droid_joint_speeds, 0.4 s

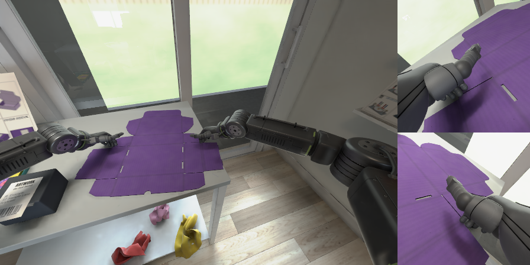R joints 82 34 -90 91 73 -44 36, 588 -27 813, -8 25 -97, 87 50 6, 0, tips 77 64 56, 18 68 105, 3 67 105, -9 74 102, -23 70 92. L joints 84 75 -94 101 70 -40 45, 563 353 814, 8 -25 -97, -99 -11 -6, 0, tips 76 -64 56, 18 -68 105, 4 -64 105, -10 -68 102, -23 -70 92. Torso joints 580. Base. Head 0 40. Camera 138 1 1260, 76 0 -64, 0 -100 0

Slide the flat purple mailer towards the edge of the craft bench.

[-0.02, 0.22, 0.00, 0.35, -0.14, -0.03, 0.18, 1.00, 0.000, 0.000, 0.000, 0.000, 0.000, 0.000, 0.003, 0.004, 0.002, -0.005, -0.016, -0.002, 0.000, 0.000, 0.000, -0.08, 0.33, 0.03, 0.60, -0.34, -0.08, 0.39, 1.00, 0.000, 0.000, 0.000, 0.000, 0.000, 0.000, -0.002, -0.019, 0.000, 0.000, 0.000, 0.000, 0.000, 0.000, 0.000, 0.000, 0.000, 0.000, 0.000, 0.00, 0.00]
